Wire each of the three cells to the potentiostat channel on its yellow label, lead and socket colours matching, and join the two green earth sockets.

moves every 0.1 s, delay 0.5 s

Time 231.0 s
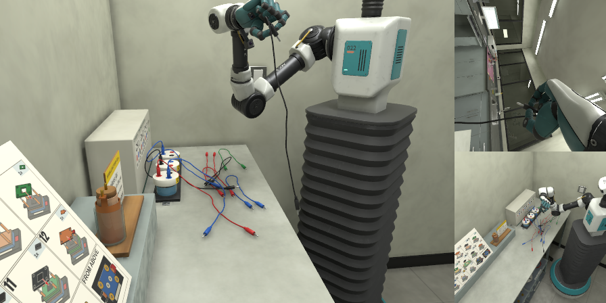C519 R521493460516543411580442486001t518534607i519554609m507545562r490543556l478542551e513550542

hold
hold
hold
hold
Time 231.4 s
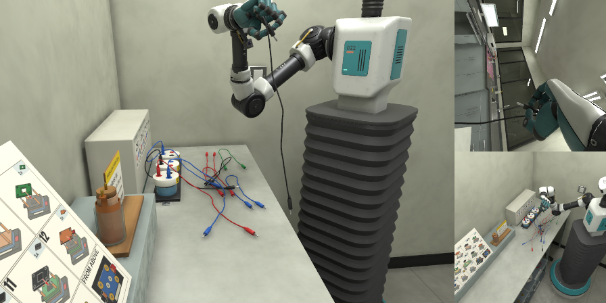C519 R520493462515543411580442485001t518534607i519554609m507545562r490543556l478542551e513550543

hold
hold
hold
hold
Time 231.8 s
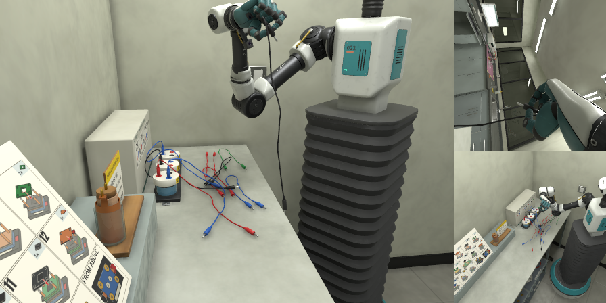C519 R520493461515544411580442485001t518534607i519554609m507545562r490543556l478542551e513550543

hold
hold
hold
hold
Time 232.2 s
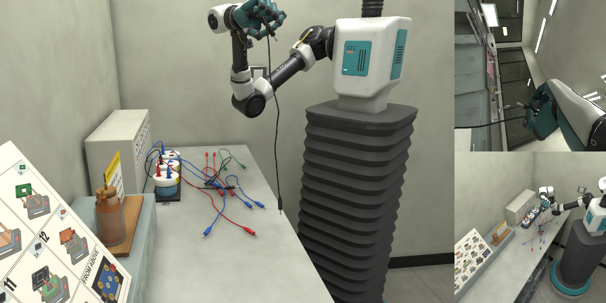C519 R520493462515543411580442485001t518534607i519554609m507545562r490543556l478542551e513550543

hold
hold
hold
hold
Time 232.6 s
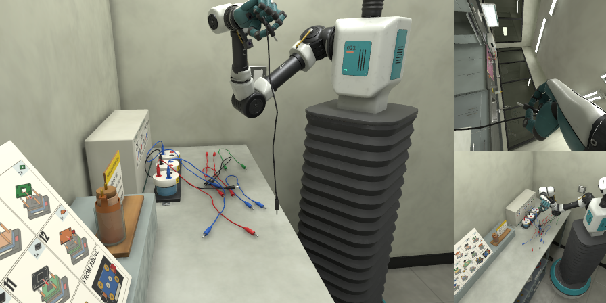C519 R520493462515543411580442485001t518534607i519554609m507545562r490543556l478542551e513550543

hold
hold
hold
hold
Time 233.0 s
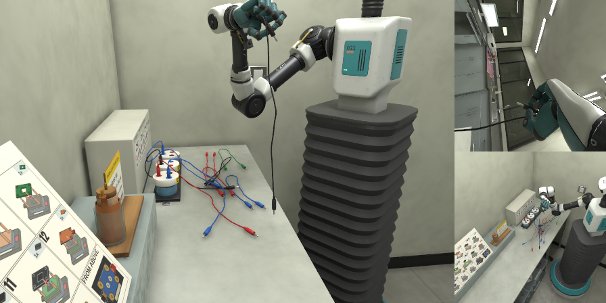C519 R520493462515543411580442485001t518534607i519554609m507545562r490543556l478542551e513550543

hold
hold
hold
hold
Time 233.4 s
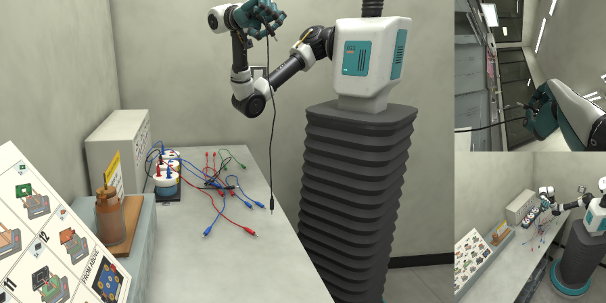C519 R520493462515543411580442485001t518534607i519554609m507545562r490543556l478542551e513550543

hold
hold
hold
hold
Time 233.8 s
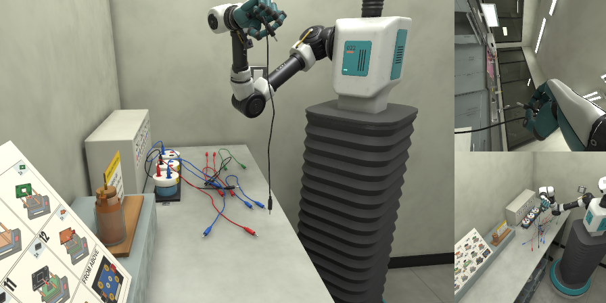C519 R520493462515543411580442485001t518534607i519554609m507545562r490543556l478542551e513550543

hold
hold
hold
hold
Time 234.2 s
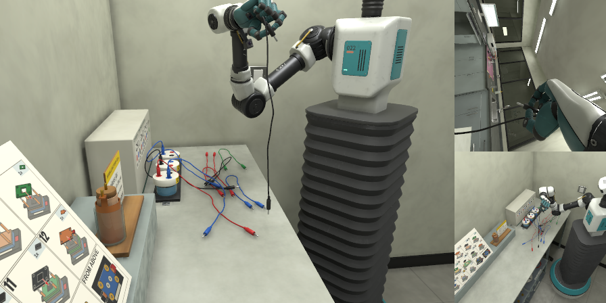C519 R520493462515543411580442485001t518534607i519554609m507545562r490543556l478542551e513550543

hold
hold
hold
hold
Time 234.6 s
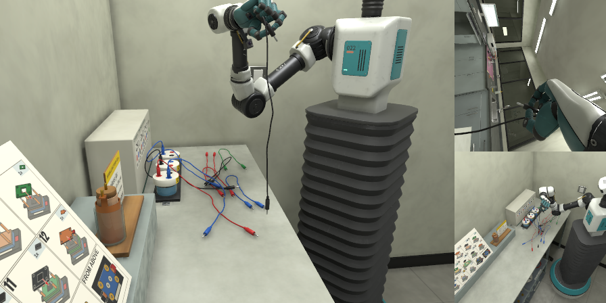C519 R520493462515543411580442485001t518534607i519554609m507545562r490543556l478542551e513550543

hold
hold
hold
hold
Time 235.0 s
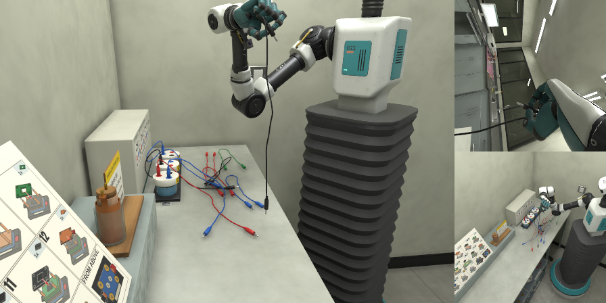C519 R520493462515543411580442485001t518534607i519554609m507545562r490543556l478542551e513550543

hold
hold
hold
hold
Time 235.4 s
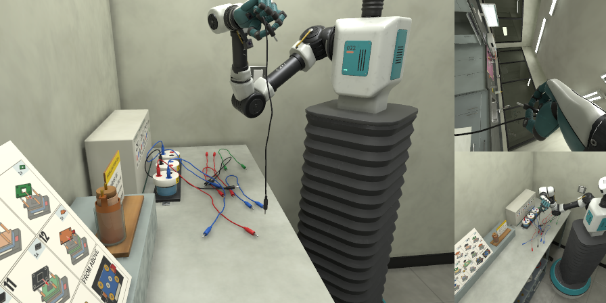C519 R520493462515543411580442485001t518534607i519554609m507545562r490543556l478542551e513550543

hold
hold
hold
hold
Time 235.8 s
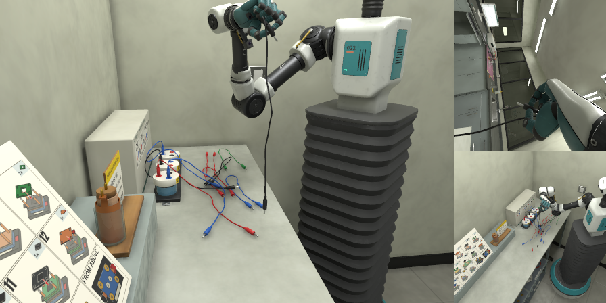C519 R520493462515543411580442485001t518534607i519554609m507545562r490543556l478542551e513550543

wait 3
R501501501500500501500
R500504503501501503500
R499508505501502505500
R498511506501502506500
R496514508502502507500
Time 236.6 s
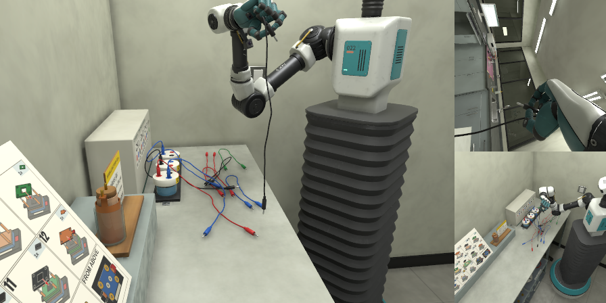C519 R520493462515543411580442485001t518534607i519554609m507545562r490543556l478542551e513550543

R495515509502503508500
R495516510502503509500
R495517511502503510500
R493519512503503512500
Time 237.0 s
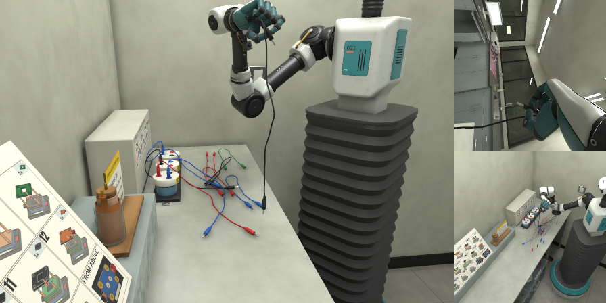C519 R519496463511545411583446483001t518534607i519554609m507545562r490543556l478542551e512551545

R492520514504503513500
R491520516504503515500
R489520517504504516500
R488519519505503518500
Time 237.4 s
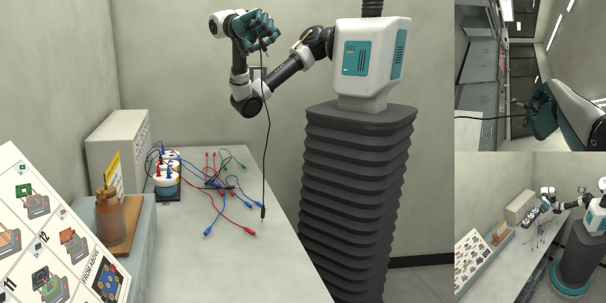C519 R516503467502548412587457479001t518534607i519554609m507545562r490543556l478542551e511552552

R487519521506502518500
R486519522507502519500
R484520523507501520500
R483520524508500520500
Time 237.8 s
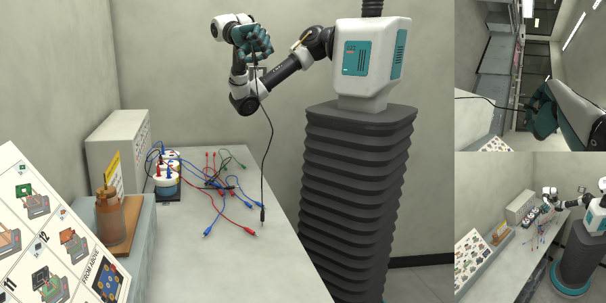C519 R511512473488551415593476473001t518534607i519554609m507545562r490543556l478542551e510553563

R482520525510499520500
R482520526511499518500
R482520526512498517500
R482520525512498515500
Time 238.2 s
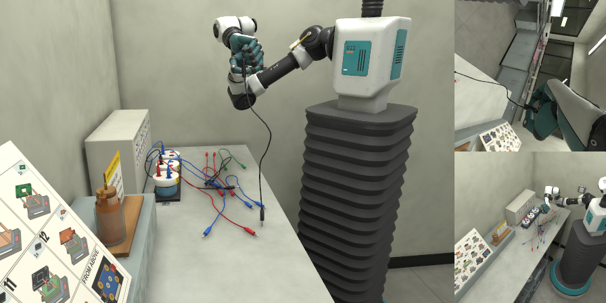C519 R504521483471553420595504468001t518534607i519554609m507545562r490543556l478542551e508550577

R482520524512498514500
R481520523512499512500
R481520522512499510500t499510493i503486490l501500500
R481520520511500509500t499509494i503487491
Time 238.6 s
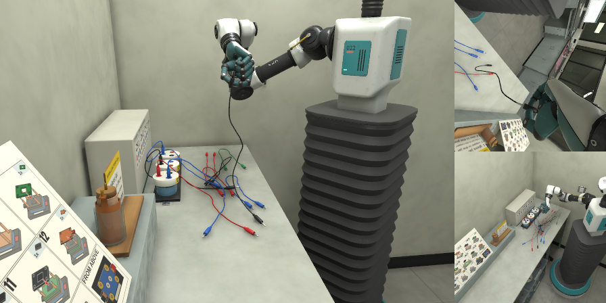C519 R494531496456554428589537474001t518534607i519554609m507545562r490543556l478542551e507540595

R482520519510501507500
R483520518509502505500
R483520517509502504500
R483519515507503503500
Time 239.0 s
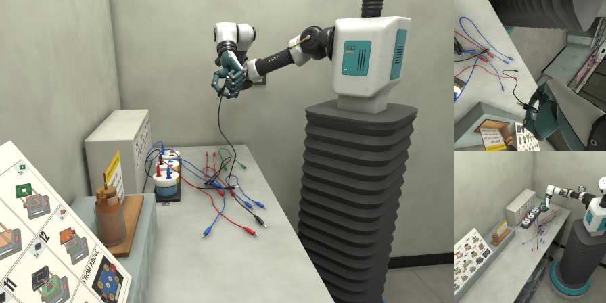C519 R487539505449556435582554482001t518534607i519554609m507545562r490543556l478542551e508535603

R483520514506504502500
R483519513505505502500
R483520511504505501500
R483520510502505500500
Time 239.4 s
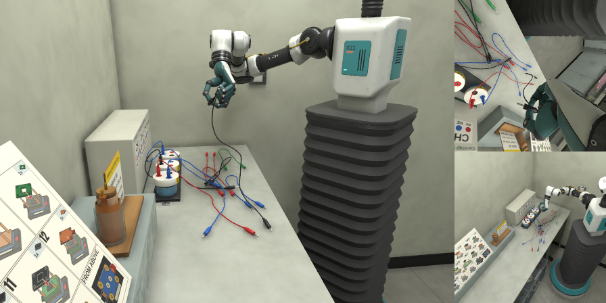C519 R479548514443560444577563490001t517534606i519554609m507545562r490543556l478542551e510530610

R483520509500505500500
R482519507497505500500
R481520504494506500500
R481519499490506499500t500510494i503486491
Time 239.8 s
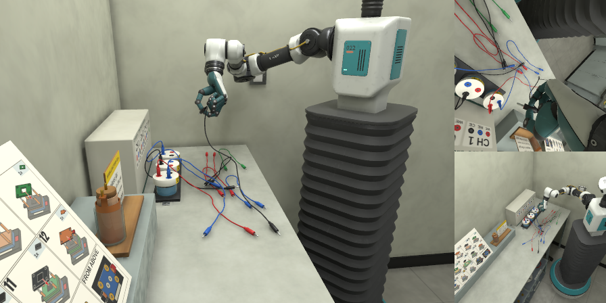C519 R471557521438562452574567491001t517534606i519554609m507545562r490543556l478542551e511529613

R482520495486506499500t500508494i503487491
R482519490481508498500t500510494i503486491
R482519487477510498500t501512492i504484488
R483518486474512497500t501515491i504482487
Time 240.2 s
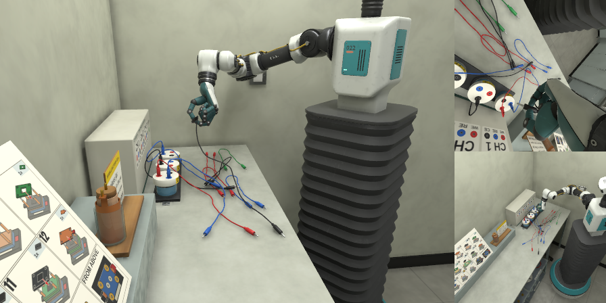C519 R463566525435562456574566484001t517534606i519554609m507545562r490543556l478542551e513528616

R485516485473514496500t502517489i505480485
R487514484473515495500t502519487i505478482
R488515483473516494500t503521485i506477480
R489516483475517493500
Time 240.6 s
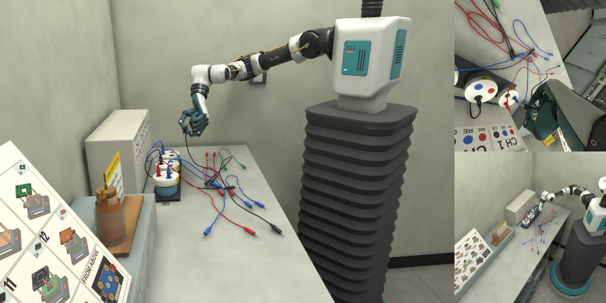C519 R454575522431551449572556458001t517534606i519554608m507545562r490543556l478542551e516530618

R489517483476517493500
R491517485480515493500i506477481
R493517488485512494500
R497514492492507497500t501519487i505478483
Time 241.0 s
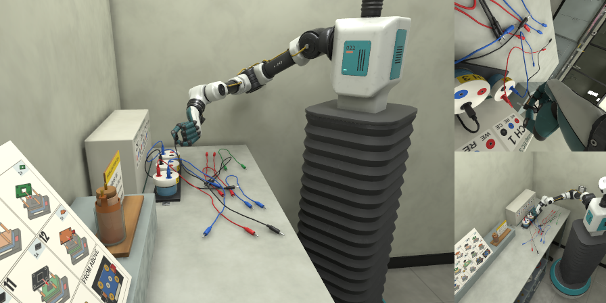C519 R448581517424538447564533431000t517534606i519554608m507545562r490543556l478542551e521540617

R500509496t500515490i504482486r499500499
R502503499t501514492i503483489m500500499r499501498l500501499
R502500500500500500500t501511493i503485491r500500499
hold
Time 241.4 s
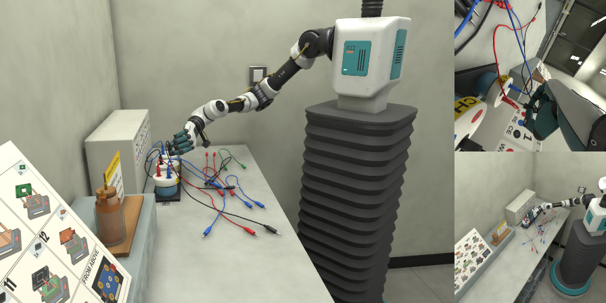C519 R443589511416531455548502412000t518535606i519554608m507545562r490543556l478542551e529558607

Rm500500501l500499501
hold
hold
hold
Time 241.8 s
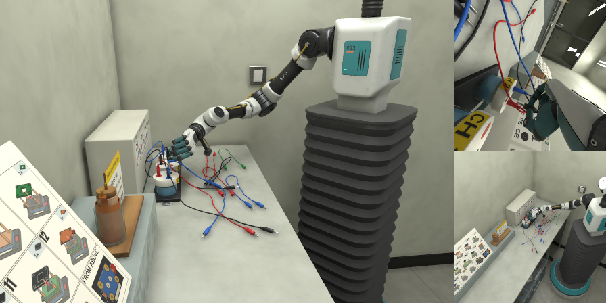C519 R442592510415530457544497410000t517535607i519554609m507545562r489544555l478542550e532563603

hold
R500498499
hold
hold
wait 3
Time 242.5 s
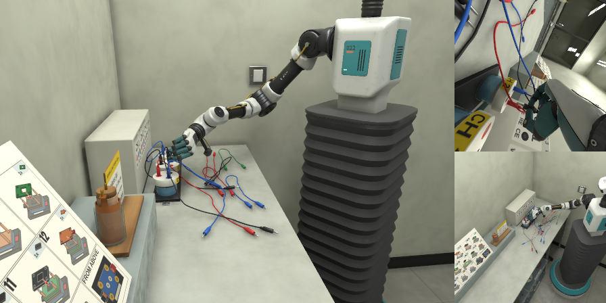C519 R442592510415530457544497410000t518534607i519554609m507545562r490543555l477542550e532563603

R501500498
R501502498500500501500
R502504497499500502500
R502504497
R502504498499500501500
R502503498499500501500
R501503498
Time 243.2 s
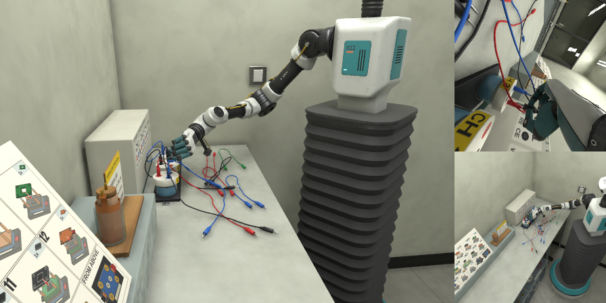C519 R442593510415530457544497410000t518534607i519554609m507545562r490543555l477542550e532563603

R501503498500500501500
R501504499
R502504499
R501503499
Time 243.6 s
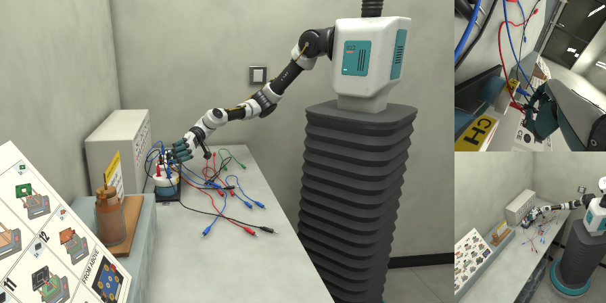C519 R442595509414528457544496410000t518534607i519554609m507545562r490543555l477542550e532564602

R501503499
hold
hold
hold
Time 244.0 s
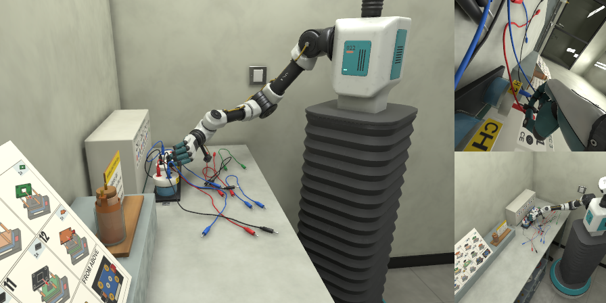C519 R442597509414526457544496410000t518534607i519554609m507545562r490543555l477542550e532564601

hold
hold
hold
R501500499
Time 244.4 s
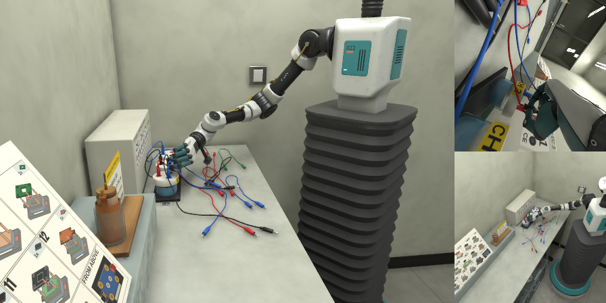C519 R442599509414526457544496410000t518534607i519554609m507545562r490543555l477542550e533565600

R501502499
R502504498
R502505499t501513493i503484490r500500501l501500500
R501506499t502516491i504482488
R500505499t503518489i505480486
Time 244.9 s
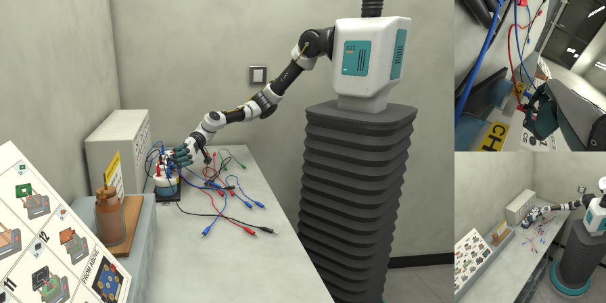C519 R442599509414526457544496410000t518534607i519554609m507545562r490543555l477542550e533565600

R500504500t503521487i505478483
R500505501t504523485i506477481
R500506501t504525483i506475479
R500507501
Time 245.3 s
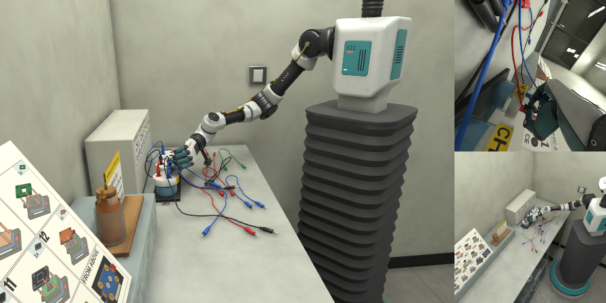C519 R442601509414526456544496410000t517534607i519554609m507545562r490543555l478542551e533565600

R500508501
R499508501
R499508502
R499509502
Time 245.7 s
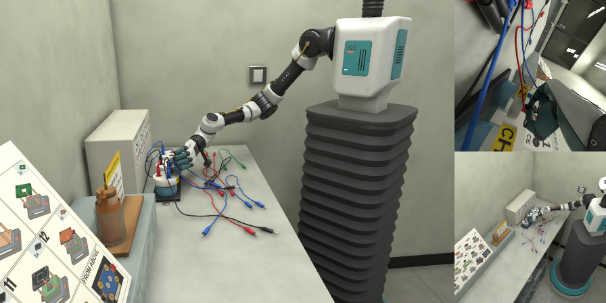C519 R442602509414526456544496410000t516535606i519554609m507545562r490543556l478542551e532565599

R499510503
R499512503
hold
R500499499
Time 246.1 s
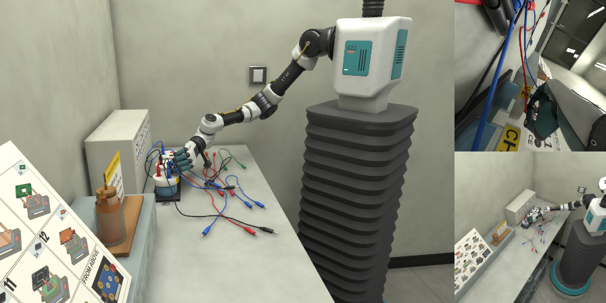C519 R442603509414526456544496410000t516535606i519554609m507545562r490543556l478542551e532565599

hold
hold
R500500500500500501500
hold
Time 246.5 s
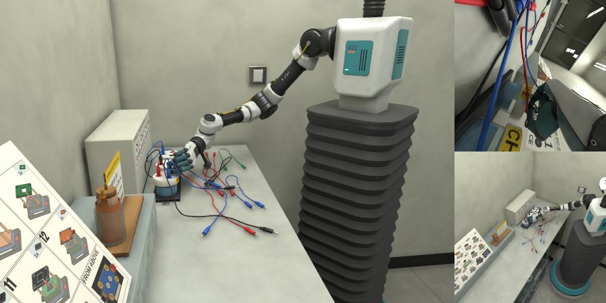C519 R442603509414525456544496411000t514536606i519555609m507545562r490543556l478542551e532565598

hold
R501499500t505522486i506476481m500499501l500500501
R501498499t504512494i503488490m500499505r500499502
R501498499501500500500t502500499i500503497m500498508r500499505l501498505
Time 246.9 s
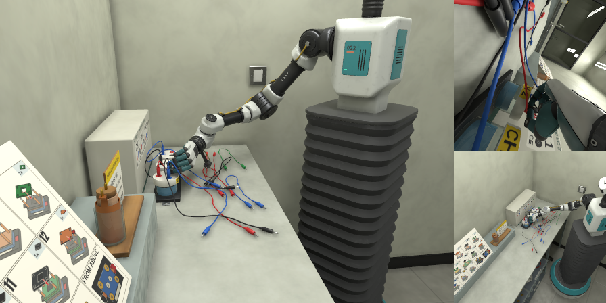C519 R442603509414526456544496410000t515535606i519554609m507545562r490543556l478542551e532565599

R502497500t502496500i499509498m500499506r500498506l501498508
R504495501t502495501i499509499
R508492502t502495500i499507500m500500502l500499504
R514485505i500502500m499500505r500500502
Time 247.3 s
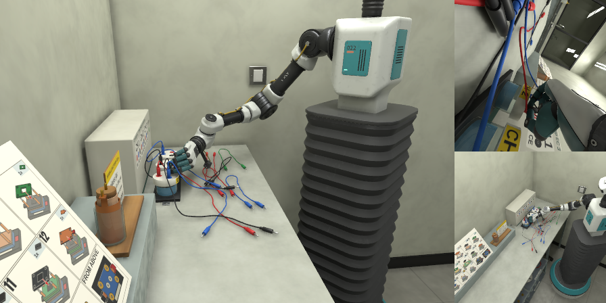C519 R442603509414526456544496410000t516535606i519554609m507545563r490543556l478542551e532565599

R519478507501500501500t500493499i499505500r500500502
R522477508504496501500t497483503i497516503r500500502
R522480506508490501500t497483511i498519512r500500502
R520487503513485501500t497484513
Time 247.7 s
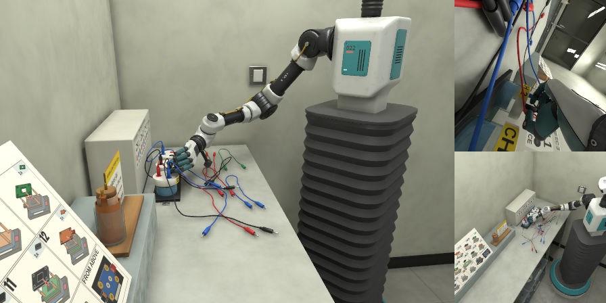C519 R443602510414527456544497410007t517531607i518563607m507543570r490541562l478540559e533565600

R519493501516482499500t498491509i500508508r500499501
R520497500517481497500i500503502r500499501
R522499500516480495500
R524501500514479492500
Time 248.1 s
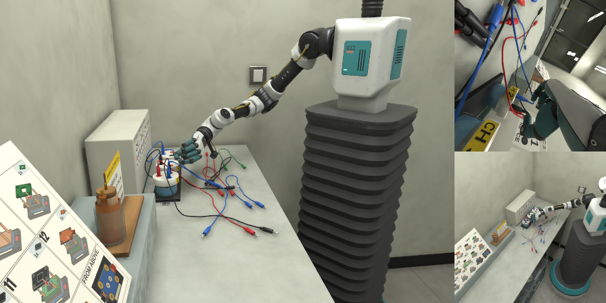C519 R451594514417528452550502414030t516516611i515578613m506543575r490541565l478539559e534558612

R524500501512480491500t501500500
R519500501509484492500
R512499500505488494500
R506499499502494496500
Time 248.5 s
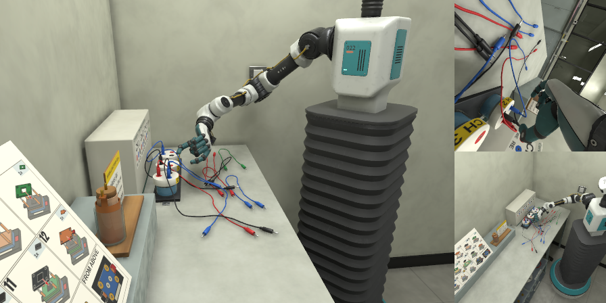C519 R460594514433543440571518432043t514507620i515586620m506543575r490540566l478539559e527549616

R502499499501498498500
hold
hold
hold
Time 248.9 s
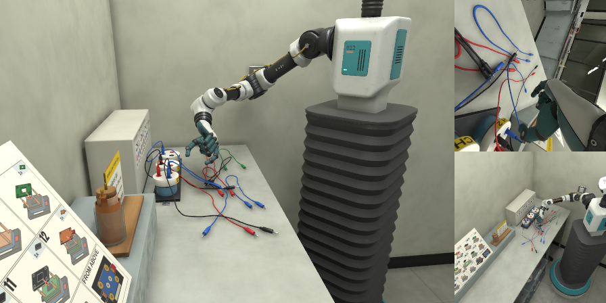C519 R468595514452557434586518452043t515507620i515586620m506543575r490540566l478539559e523547614

hold
hold
R500499499
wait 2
R501499499
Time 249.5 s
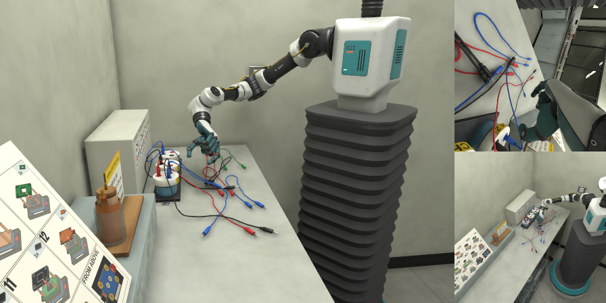C519 R469595514456559433588516455043t515507620i515586620m506543575r490540566l478539559e523548612

hold
B500500505
B500500519
B499501537
B499501549
B499501552
B500501542
B500500525
hold
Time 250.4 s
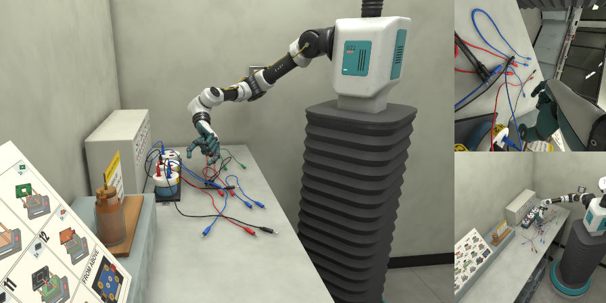C519 R470595509458559431590516459043t515507620i515586620m506543575r490540566l478539559e519548607

hold
hold
hold
hold
